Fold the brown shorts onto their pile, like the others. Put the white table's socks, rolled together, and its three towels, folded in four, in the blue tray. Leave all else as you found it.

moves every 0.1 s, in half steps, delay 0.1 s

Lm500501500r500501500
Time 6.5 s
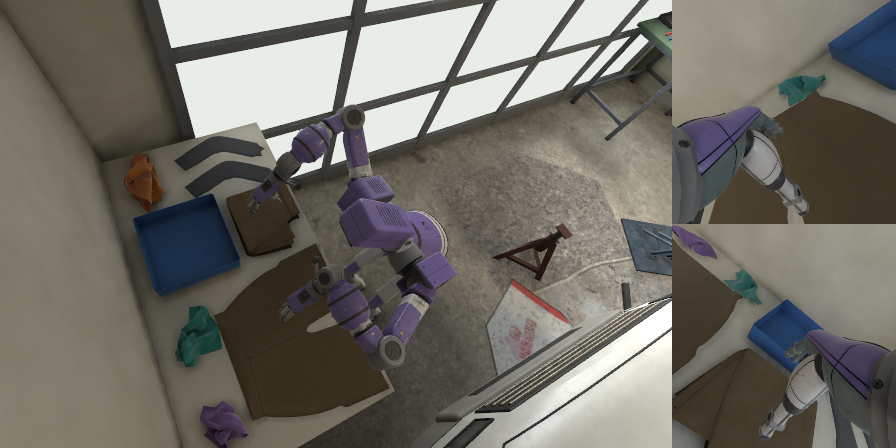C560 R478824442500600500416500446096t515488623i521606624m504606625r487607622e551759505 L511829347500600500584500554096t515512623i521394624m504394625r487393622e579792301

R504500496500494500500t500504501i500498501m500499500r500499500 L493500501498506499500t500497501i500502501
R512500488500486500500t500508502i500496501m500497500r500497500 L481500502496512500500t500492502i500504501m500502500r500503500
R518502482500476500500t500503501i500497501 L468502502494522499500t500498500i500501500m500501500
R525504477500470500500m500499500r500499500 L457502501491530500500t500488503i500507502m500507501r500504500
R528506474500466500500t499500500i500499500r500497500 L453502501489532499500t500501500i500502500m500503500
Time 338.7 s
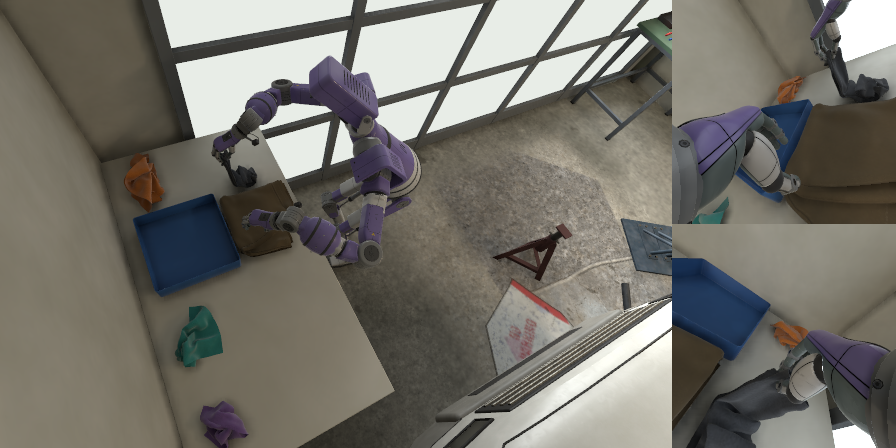C560 R431825498490599496407489465002t516542622i522559625m504559625r487555622e487802575 L472824421484599505593517468051t515486624i521420626m504420626r488419622e570799385

R472432515497504510500
R469432514496504512500
R469434514496504512500e495466502
R467436513496504512500
R466434510496504512500
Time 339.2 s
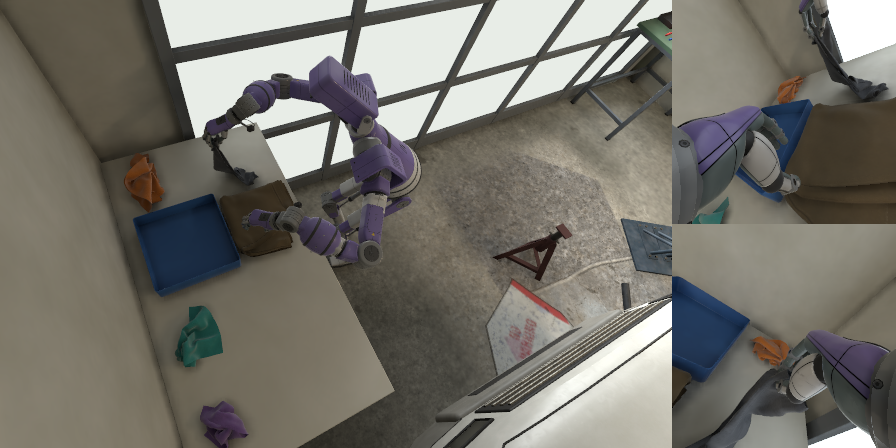C560 R423807502479598494407478469002t516543622i522559625m504559625r487555622e485795576 L472824421484599505593517468051t515486624i521420626m504420626r488419622e570799385

R466434506496504512500
R467434504496504512500
R467434504496504512500
R465432503496504513500
R462434499496502513500
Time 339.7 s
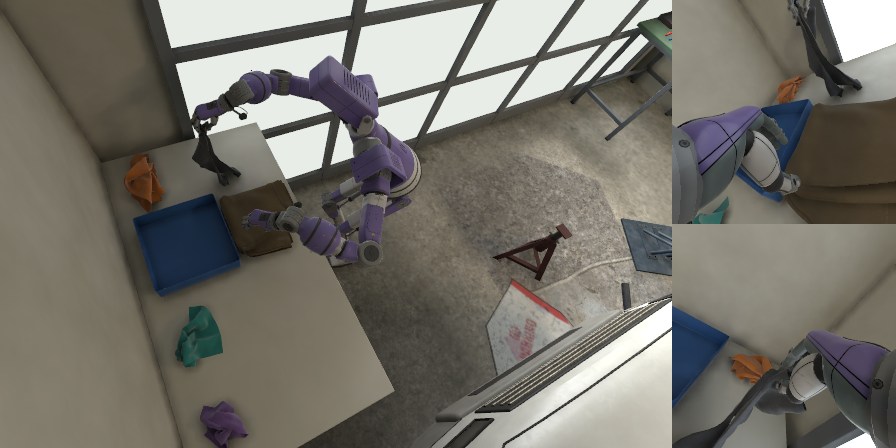C560 R414790503470595492409468473001t516543622i522559625m504559625r487555622e484787573 L472824421484599505593517468051t515486624i521420626m504420626r488419622e570799385

R462436497496502512500
R462438497496502512500e495460478
R460436491496502512500
R460438491496502512500
R459440489496500512500
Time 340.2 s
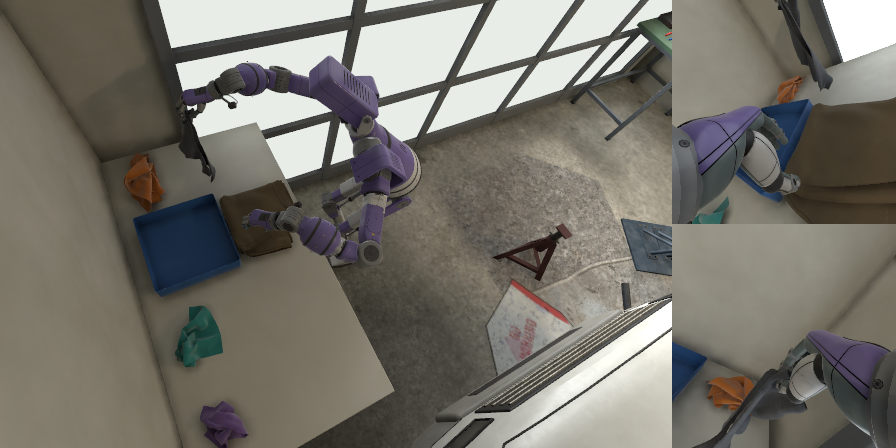C560 R403773502460591489412459476001t516543622i522559625m504560625r487555622e483778567 L472824421484599505593517468051t515486624i521420626m504420626r488419622e570799385

R454442489497500514500
R453442486497502514500
R454444484496502512500
R453444481496502512500
R455448482496502512500
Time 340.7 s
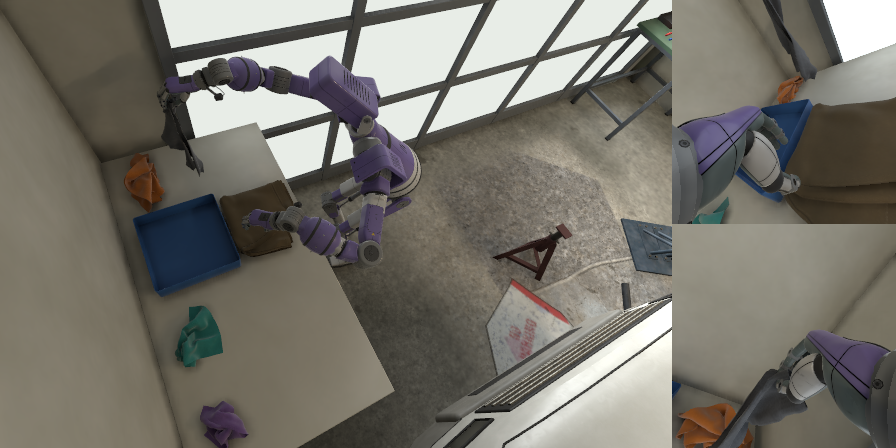C560 R391758498451586487417450478001t516543622i522559625m504560625r487555622e483768555 L472824421484599505593517468051t515486624i521420626m504420626r488419622e570799385

R465460485497502510500m500493497
R476474490498502508500
R487486496
hold
hold
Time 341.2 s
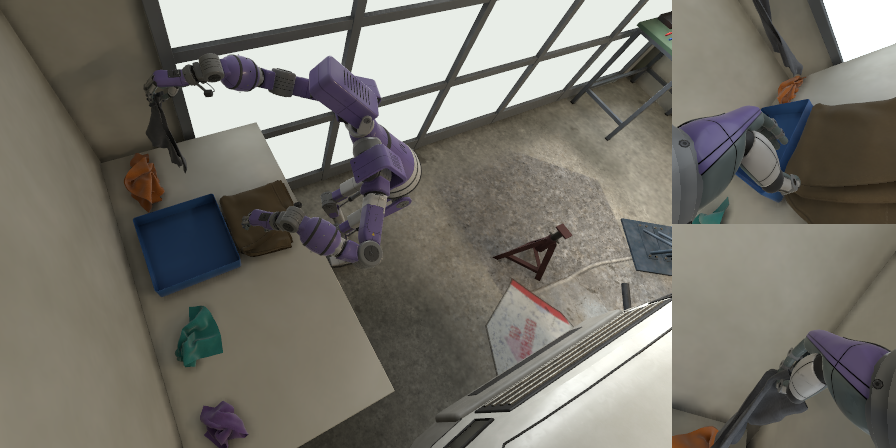C560 R384750496446583486419444479001t516543622i522559625m504559625r487555622e487758541 L472824421484599505593517468051t515486624i521420626m504420626r488419622e570799385

hold
hold
hold
hold
hold
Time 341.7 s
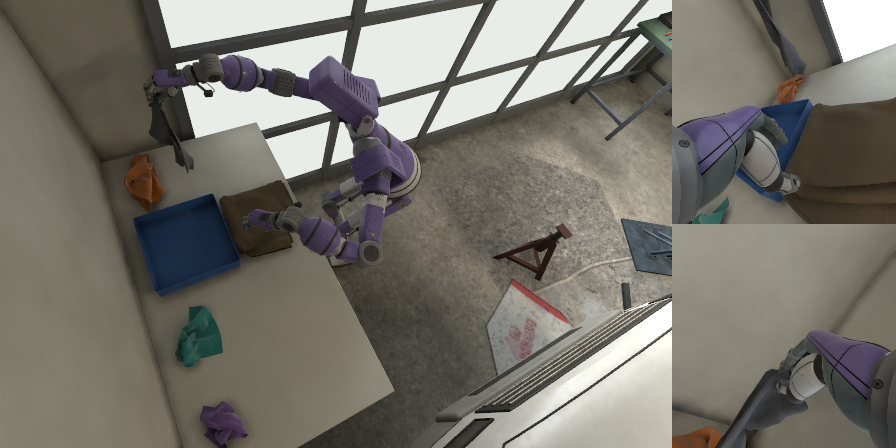C560 R384750496446583486420444480001t515543622i522559625m504559625r487555622e487759541 L472824421484599505593517468051t515486624i521420626m504420626r488419622e570799385

hold
hold
hold
hold
hold
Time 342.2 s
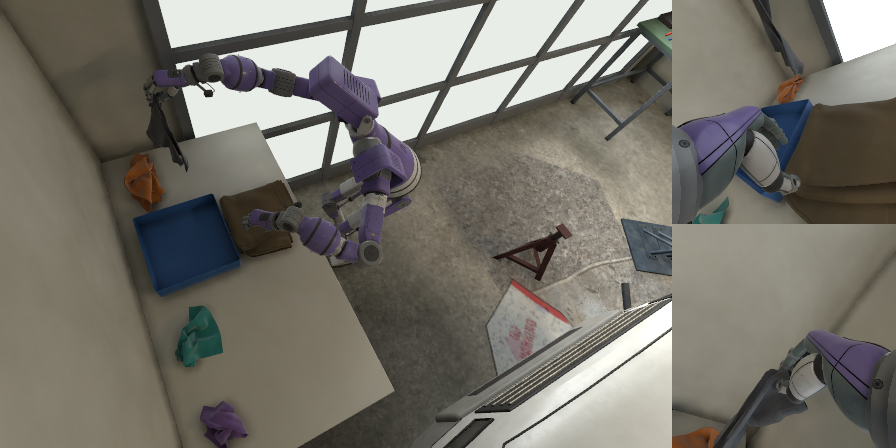C560 R384750496446583486420444480001t515543622i522559625m504559625r487555622e487759542 L472824421484599505593517468051t515486624i521420626m504420626r488419622e570799385

hold
hold
hold
hold
hold
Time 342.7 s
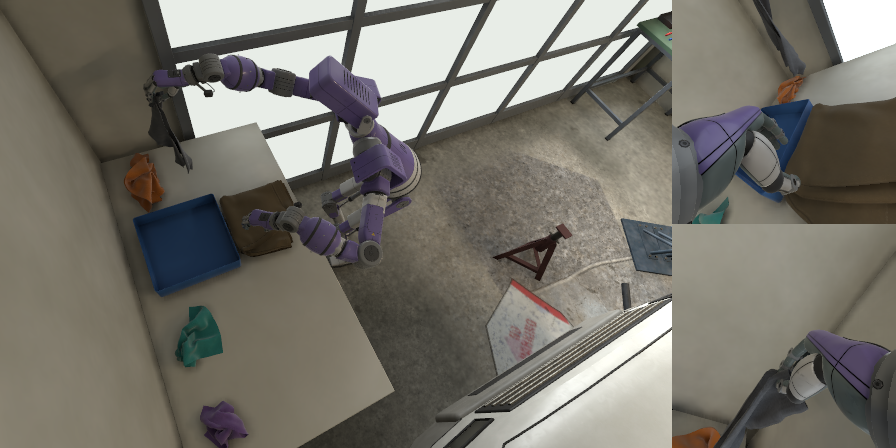C560 R384750496446583486420444480001t515543622i522559625m504559625r487555622e487759542 L472824421484599505593517468051t515486624i521420626m504420626r488419622e570799385

hold
hold
hold
hold
hold
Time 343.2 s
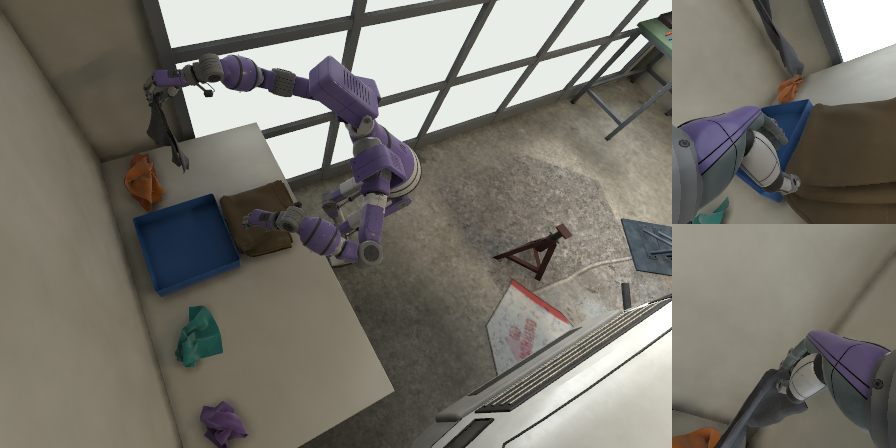C560 R384750496446583486420444480001t515543622i522559625m504559625r487555622e487759542 L472824421484599505593517468051t515486624i521420626m504420626r488419622e570799385

hold
hold
hold
hold
hold
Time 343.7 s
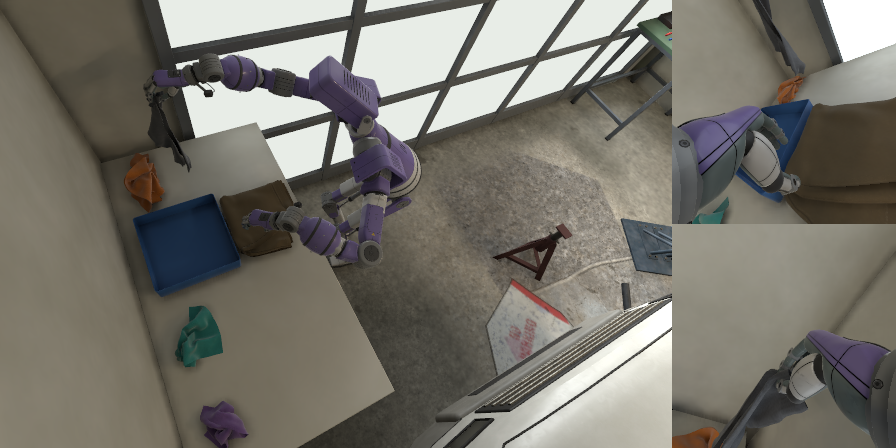C560 R384750496446583486420444480001t515543622i522559625m504559625r487555622e487759542 L472824421484599505593517468051t515486624i521420626m504420626r488419622e570799385

hold
hold
hold
hold
hold
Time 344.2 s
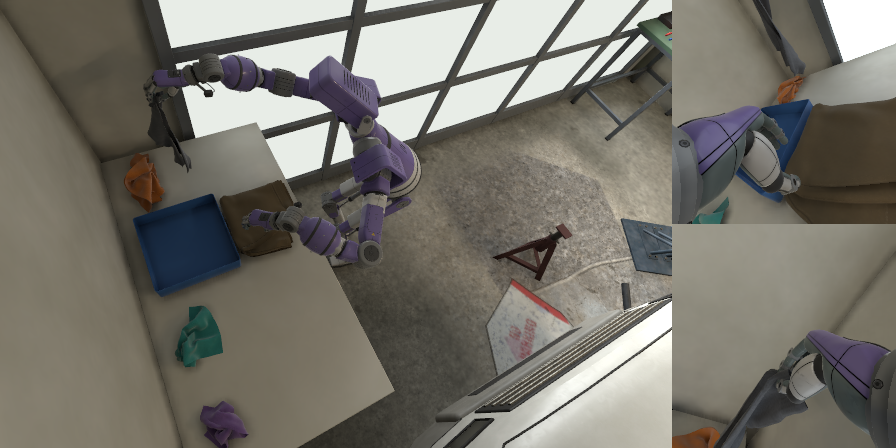C560 R384750496446583486420444480001t515543622i522559625m504559625r487555622e487759542 L472824421484599505593517468051t515486624i521420626m504420626r488419622e570799385

hold
hold
hold
hold
hold
hold
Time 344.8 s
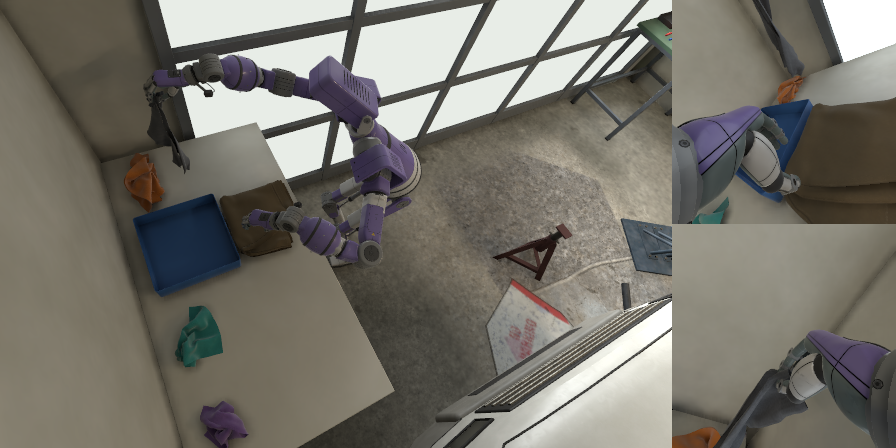C560 R384750496446583486420444480001t515543622i522559625m504559625r487555622e487759542 L472824421484599505593517468051t515486624i521420626m504420626r488419622e570799385

hold
hold
hold
hold
hold
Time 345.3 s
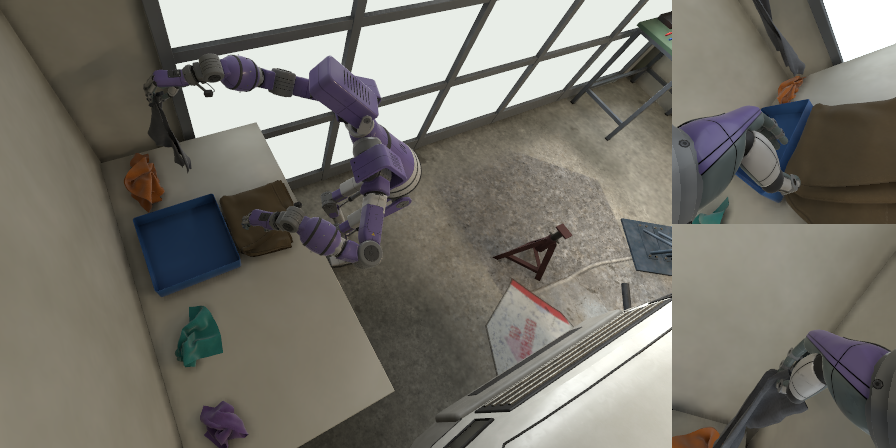C560 R384750496446583486420444480001t515543622i522559625m504559625r487555622e487759542 L472824421484599505593517468051t515486624i521420626m504420626r488419622e570799385

hold
hold
hold
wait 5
R491514496
R483528494501500498500
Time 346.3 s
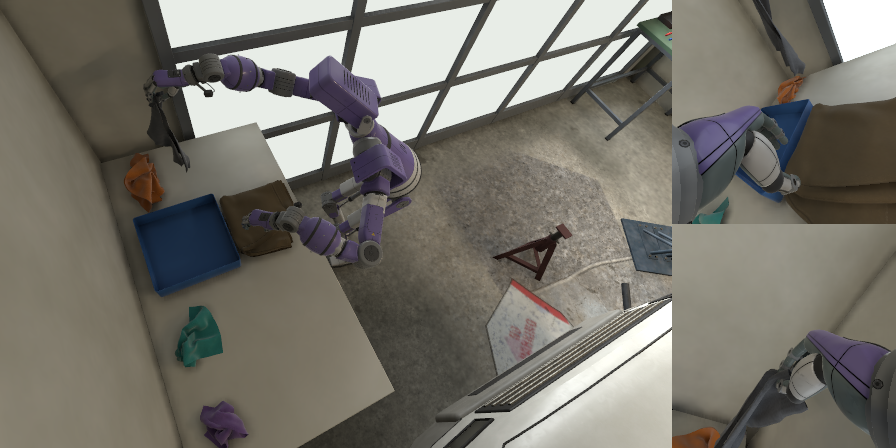C560 R384750496446583486420444480001t515543622i522559625m504559625r487555622e487759542 L472824421484599505593517468051t515486624i521420626m504420626r488419622e570799385

R479538492
R481538493501502498500
R482544496501502498500e517488453
R485550495502502496500e507508477
R487554496e493520492
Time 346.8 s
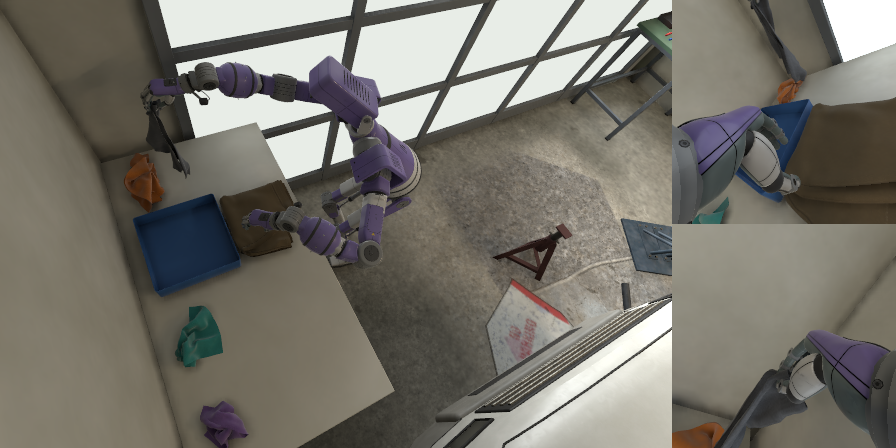C560 R380760494448584487418446480001t515543622i522559625m504559625r487555622e489758533 L472824421484599505593517468051t515486624i521420626m504420626r488419622e570799385

R486562497500502496500e490530502
R491564500501504494500e485538513
R500564500501504494500e473550540
R507564504501504494500
R521558508502502492500
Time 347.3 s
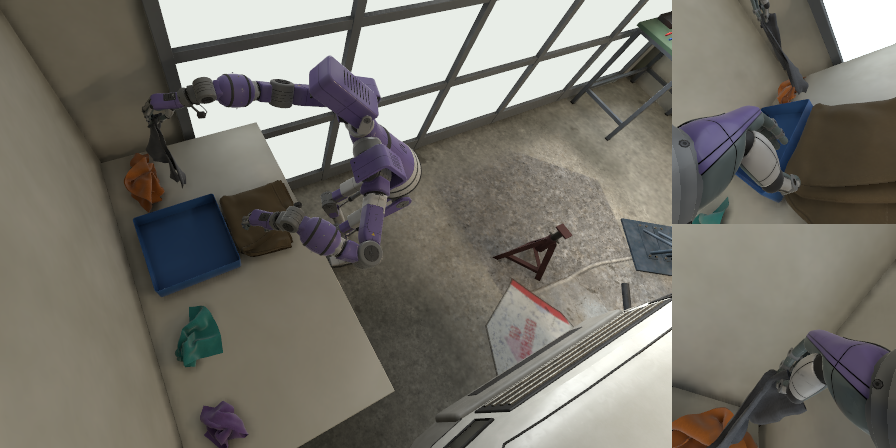C560 R378777493451587490415450482001t515543622i522559625m504559625r487555622e484770539 L472825421484599505593517468051t515486624i521420626m504420626r488419622e570799385

R535550511500502491500
R543548512501502489500
R543546512501500489500
R543548512504500488500
R543548512503502486500
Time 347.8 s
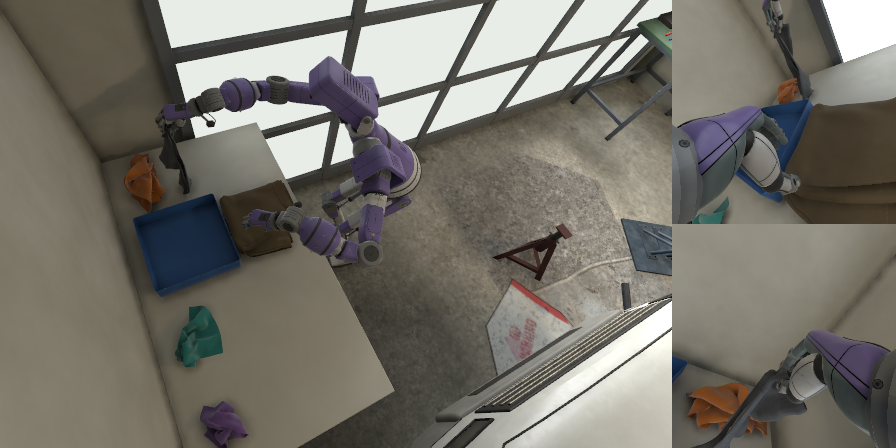C560 R386789496457590491412456483001t515543622i522559625m504559625r487555622e482779553 L472824421484599505593517468051t515486624i521420626m504420626r488419622e570799385

R544548511503502486500
R544546511503502486500
R545548513503502486500
R543544512503502486500
R546544511503502486500
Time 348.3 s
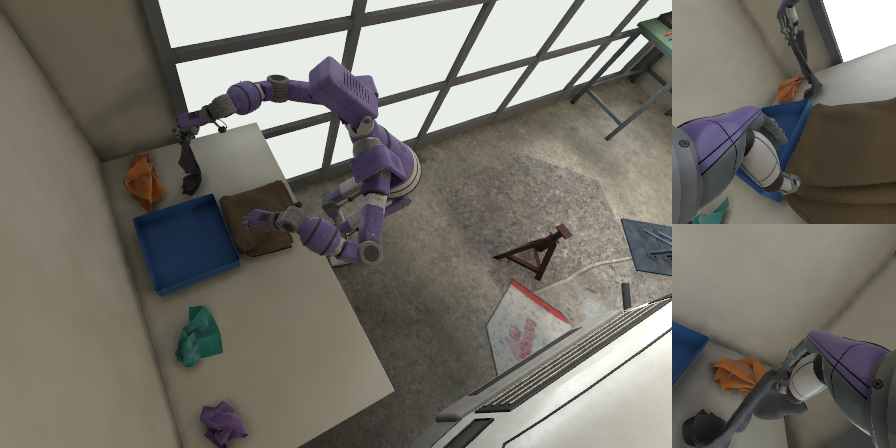C560 R399803500468595495407468484001t515543622i522559625m504559625r487555622e482787564 L472824421484599505593517468051t515486624i521420626m504420626r488419622e570799385

R546542511502502487500
R547546512503502486500e506516528
R546544511503502486500e507512526
R544542511503502486500
R547546510503502486500
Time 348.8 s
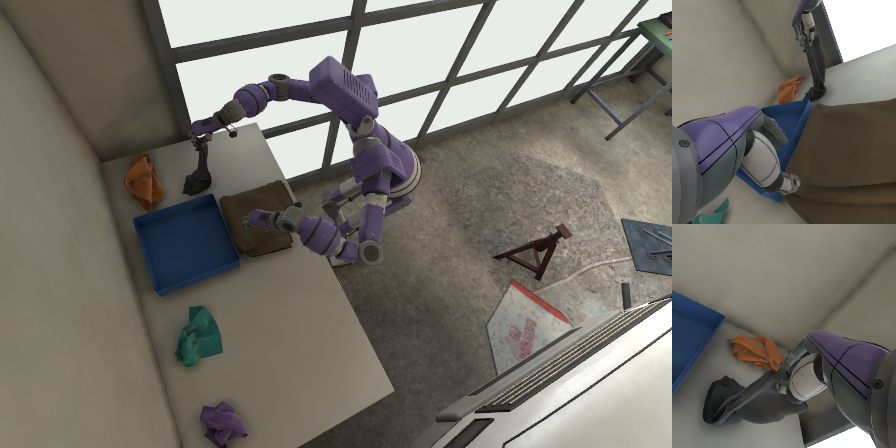C560 R412814503479598497403479485001t515543622i522559625m504559625r487555622e484792571 L472824421484599505593517468051t515486624i521420626m504420626r488419622e570799385

R546544511503502486500
R547542512503502486500
R546542511500502487500
R545544509501504485500
R545544509503504486500
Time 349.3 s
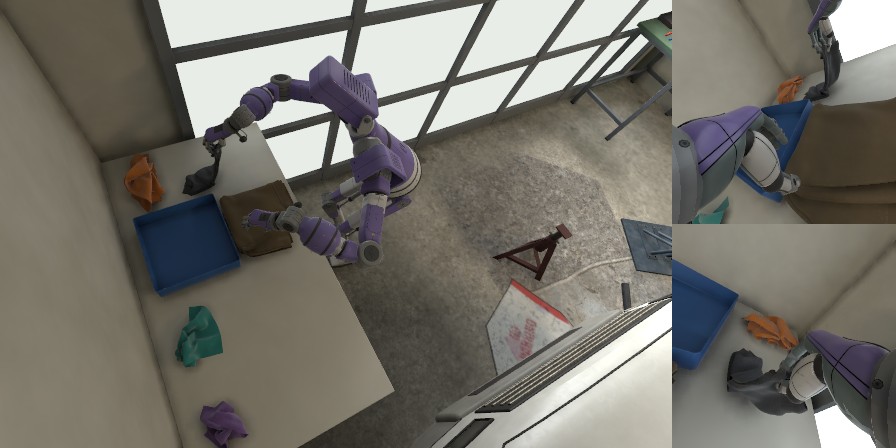C560 R423825505490599498401490486001t515543622i522559625m504559625r487555622e485797576 L472824421484599505593517468051t515486624i521420626m504420626r488419622e570799385

R546546511503502486500
R547546512501502485500e509514518
R546544511501504485500
R547540510503504486500
R549542509503502486500
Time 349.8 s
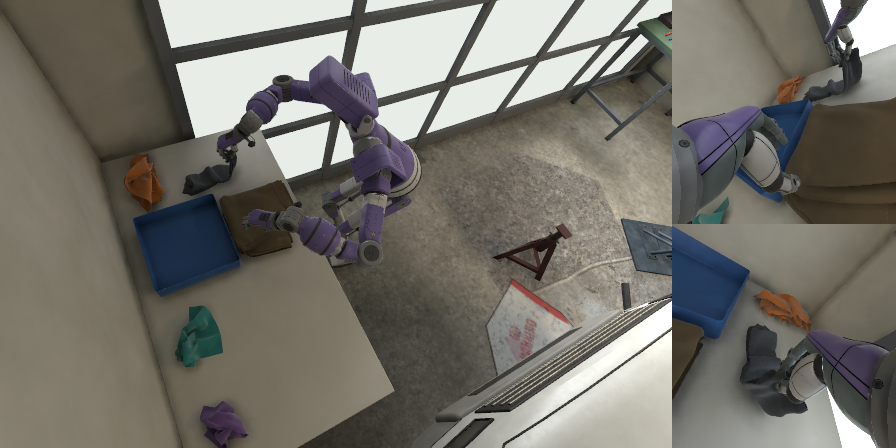C560 R436837508502600500401502490001t515543622i522559625m504559625r487555622e488801580 L472824421484599505593517468051t515486624i521420626m504420626r488419622e570799385

R550540511503502486500
R550538511501504485500
R553534510501504485500e507504517
R556532510502504483500e505500516
R557528510502504483500
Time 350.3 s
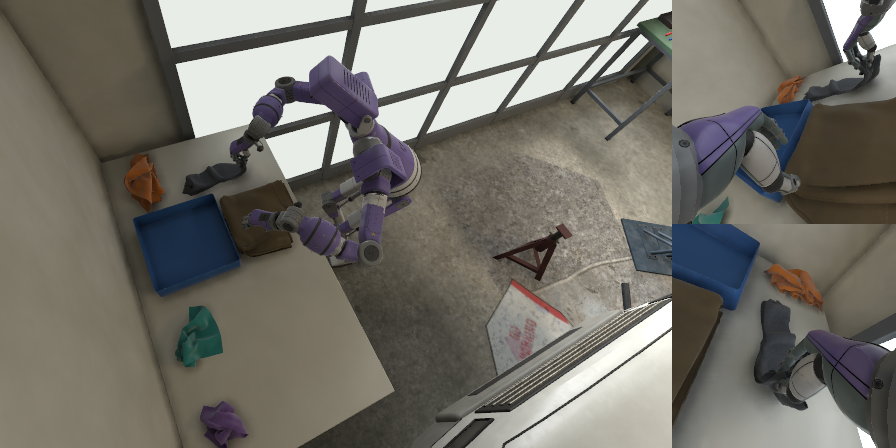C560 R449847511515599501401515492001t515543622i522559625m504559624r487555622e491806584 L472824421484599505593517468051t515486624i521420626m504420626r488419622e570799385

R556524508502504483500
R544516506502504487500
R530512506500502491500
hold
R504502502501500498500
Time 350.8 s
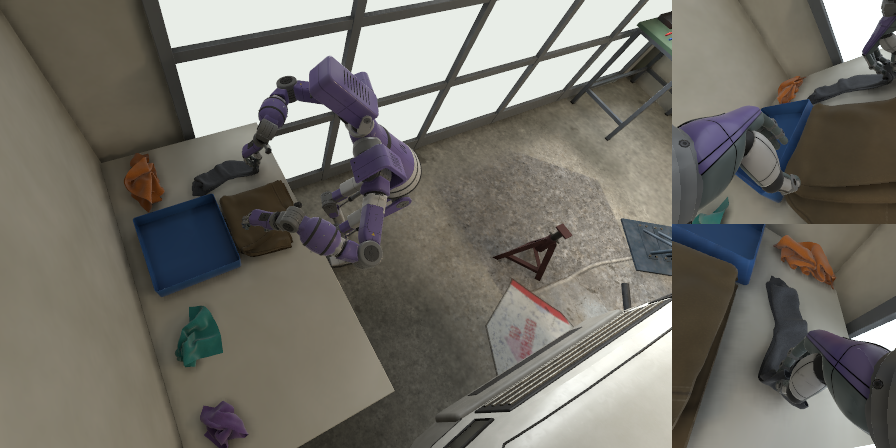C560 R463852513527596501404527496001t515543622i522559625m504558624r487555622e493808587 L472824421484599505593517468051t515486624i521420626m504420626r488419622e570799385

hold
hold
R496500498501498494500
R493500496500496487500
R487500496501494480500
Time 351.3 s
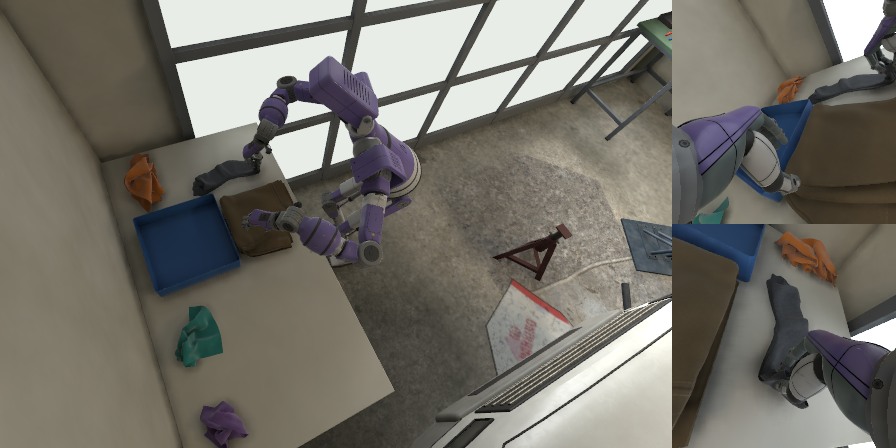C560 R463852513529596502404529496001t515543622i522559625m504558624r487555622e492808586 L472824421484599505593517468051t515486624i521420626m504420626r488419622e570799385

R482502496501492476500
R480502495502492474500
R480502495502492474500
R479506494503492475500
R476510495503492475500t502518492
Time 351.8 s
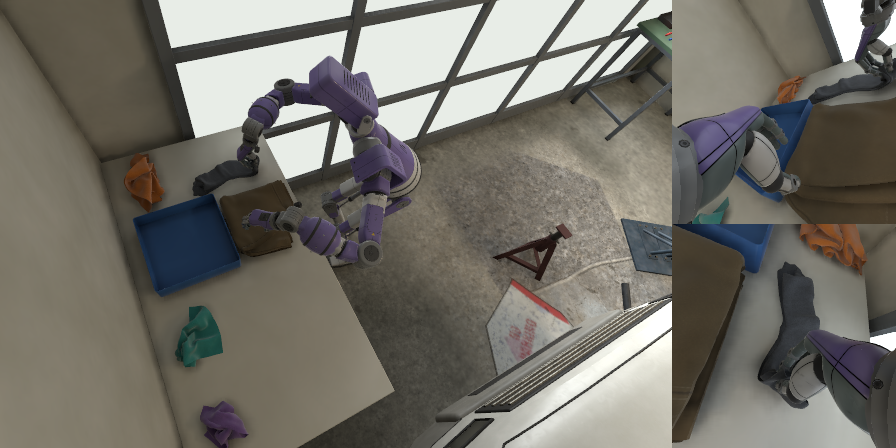C560 R459853512548588505413548490001t515542622i522558625m504558624r487555622e490807580 L472824421484599505593517468051t515486624i521420626m504420626r488419622e570799385

R474514494503490475500
R474518494504490478500
R477520493504492482500i498487495
R479520494504492488500
R484518496500494496500r500499500
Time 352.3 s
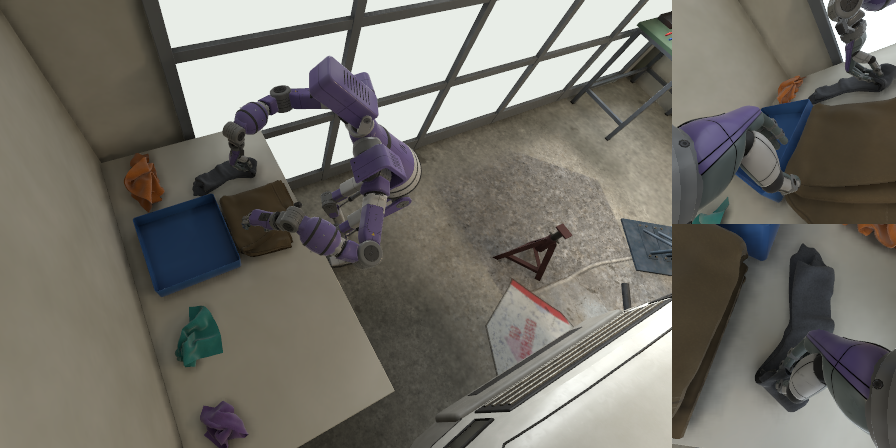C560 R453856511565575513426566486001t515542622i521558625m504558624r487555622e486806568 L472824421484599505593517468051t515486624i521420626m504420626r488419622e570799385

R489514499500496500500
R496508500500498500500
hold
hold
R494498495499506502500t503519492
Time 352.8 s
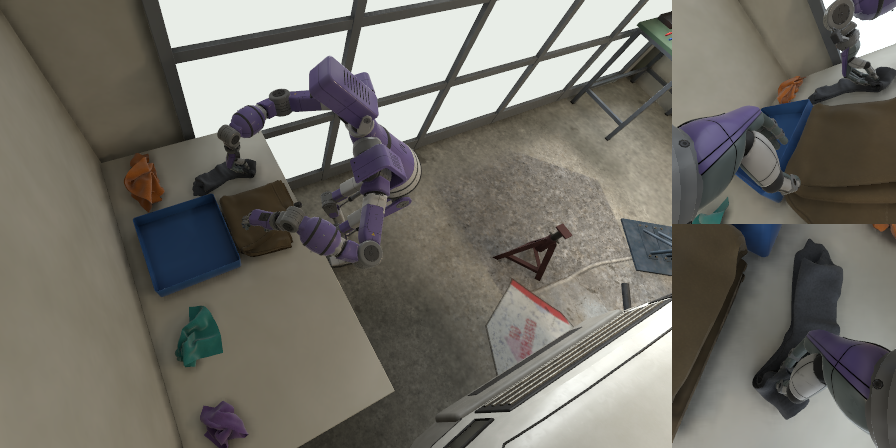C560 R451859510566573515429568483001t515542622i520558625m504558624r487554622e486806564 L472824421484599505593517468051t515486624i521420626m504420626r488419622e570799385

R487496489500510504500
R485498486499512506500i500486495
R487502485499510506500
R491502491
Rm501494498
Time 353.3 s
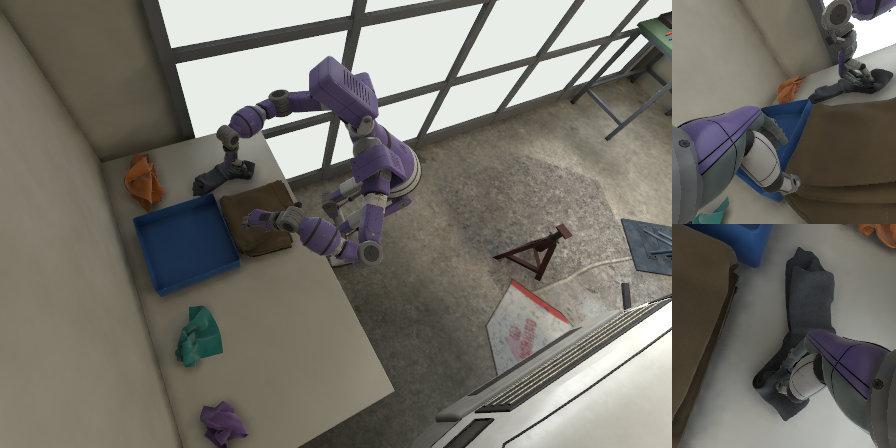C560 R448859507564576510425565489001t515542622i521558625m504558624r487554622e485806562 L472824421484599505593517468051t515486624i521420626m504420626r488419622e570799385

hold
hold
R500502500499500506500t503520491
R502500501498500513500t503518492e503498526
R502500501497502521500t502515494i500488496m500495498r500499500
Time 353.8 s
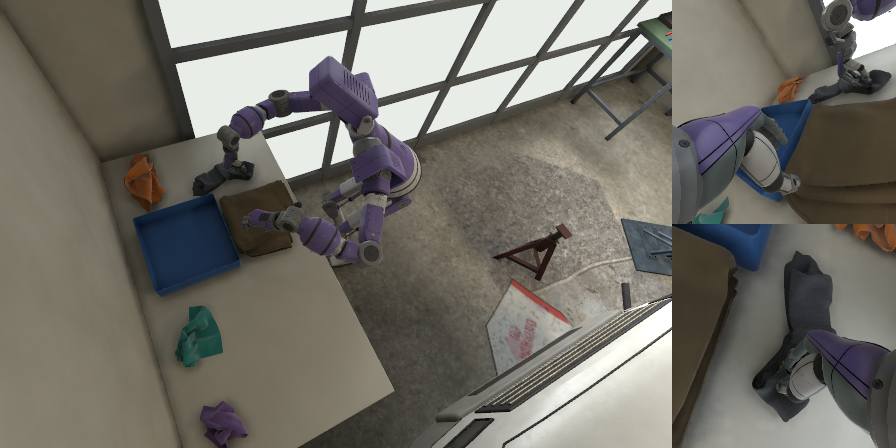C560 R448859507562578509423563489001t515542623i521558625m504558625r487554622e485806562 L472824421484599505593517468051t515486624i521420626m504420626r488419622e570799385

R502498501497500525500t502514494i500489496
R502500501496500527500t501509496i499491497m500496498r500501500
R500500500496500527500t500499500i499497499m500499500r500505500
R500500500497500525500t500493501i500501500m500501500r500506500
R500500500497500525500t500491502i500503500m500503500r500506500
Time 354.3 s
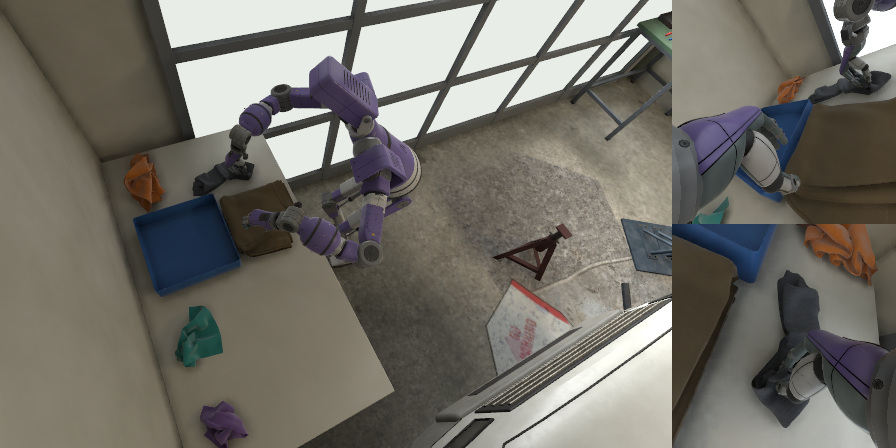C560 R447859507543590506411543487003t515540623i521558625m504558625r487556622e487807572 L472824421484599505593517468051t515486624i521420626m504420626r488419622e570799385

R500500500496500527500t500491501i500504500m500504500r500505500
R499500502496500527500t500494501
R498500499496500527500i500503500m500503500r500504500
R496502498496500527500t500498500i500503500m500503500
R497502501497500525500t500497500i500504500m500504500r500504500
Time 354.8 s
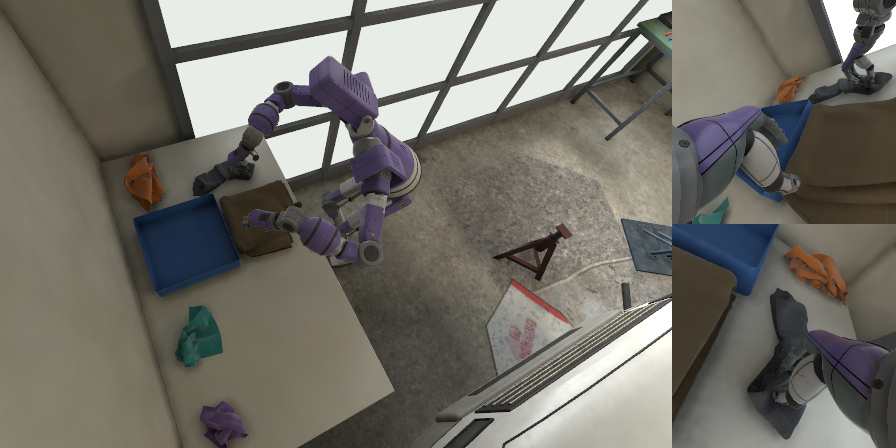C560 R446859507520598503403520486018t515530625i521563625m504563625r487564622e490809579 L472824421484599505593517468051t515486624i521420626m504420626r488419622e570799385

R497502501497500525500t500498500i500502500m500502500r500502500e510504521
R498498499496500527500t500496500i500503500m500503500r500503500
R496492498496500527500
R498488499497500525500t501496499i500503500m500503500r500503500
R498484499497500521500t501497499i500503500
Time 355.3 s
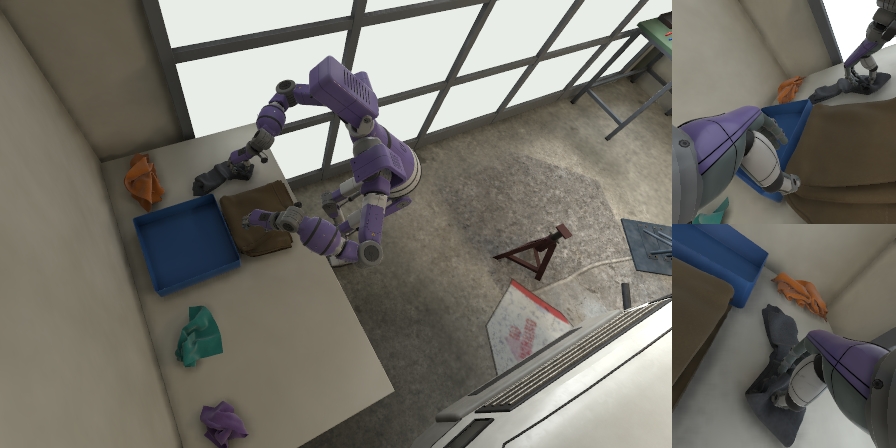C560 R444858506494600499401494485029t515524624i521568625m504568625r487569622e493811584 L472824421484599505593517468051t515486624i521420626m504420626r488419622e570799385

R499480502498502508500t500498500m500502500r500502500
R497474501501500494500m500502500r500502500
R498470499503500486500
R498472499503500486500t500501500
R500478500501500489500
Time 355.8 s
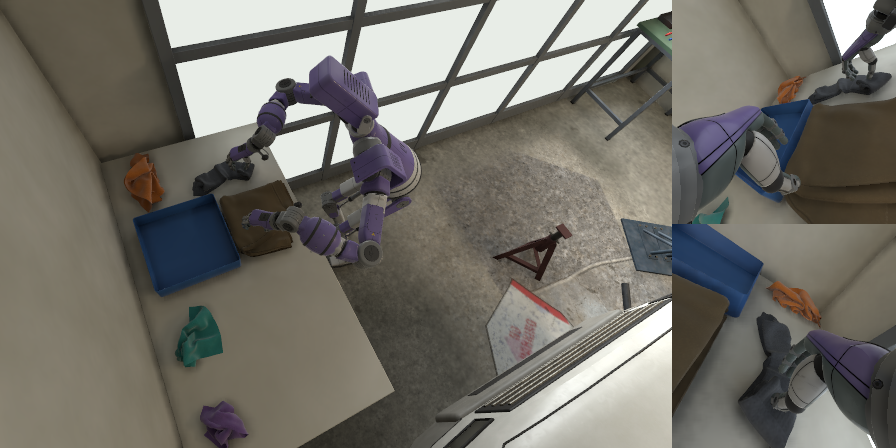C560 R444852506496600499401496486033t515522624i521570625m504571625r487571622e492809584 L472824421484599505593517468051t515486624i521420626m504420626r488419622e570799385

R500486500501500494500
R500494500
hold
hold
R510500503501508503500t500499500i500501500e499496502
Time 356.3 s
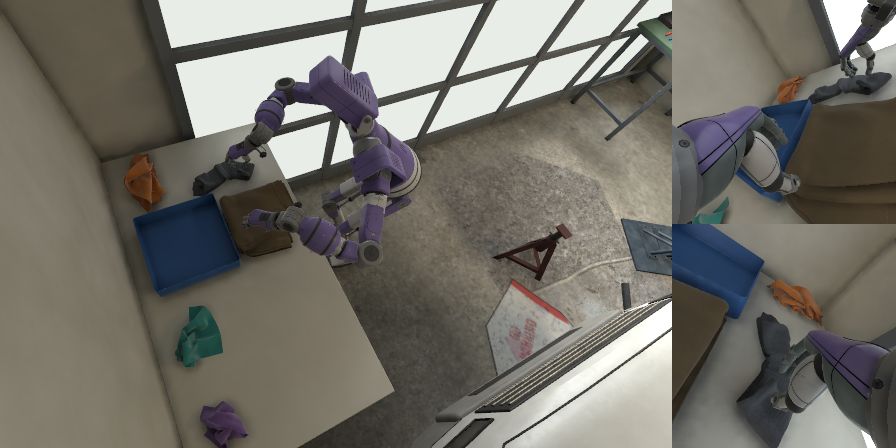C560 R444850507500600500401500486032t515523624i521570625m504571625r487571622e491807583 L472824421484599505593517468051t515486624i521420626m504420626r488419622e570799385

R519500503501516507500i500502500m500501500r500501500
R525502503501522512500
R530504503499526515500t500498500i500502500m500502500r500502500
R530508502499526515500
R527514500499524515500t500498500m500502500r500502500
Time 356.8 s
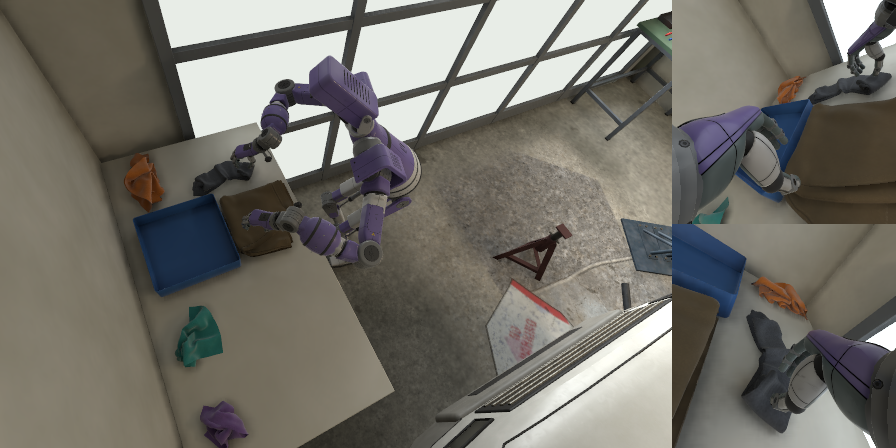C560 R449850508491600501400491503036t515521624i521573625m504572625r487573622e491809582 L472824421484599505593517468051t515486624i521420626m504420626r488419622e570799385

R522524500501518512500i500501500m500501500
R516532499502512510500
R509536500
R502534501501502498500r500499500e504510497
R500528500e501504498
